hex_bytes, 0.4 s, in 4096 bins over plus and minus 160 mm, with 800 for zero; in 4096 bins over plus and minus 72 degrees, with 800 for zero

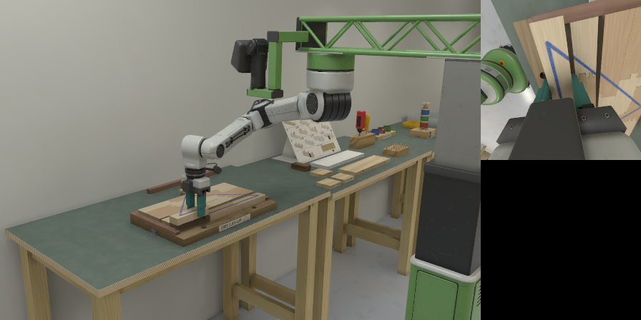R -148 599 1546, 0 100 0, -74 0 68, 41. Base. Camera 677, 0 26 97, 100 -1 0

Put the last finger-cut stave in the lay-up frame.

7B6809832800800800ABF800800800
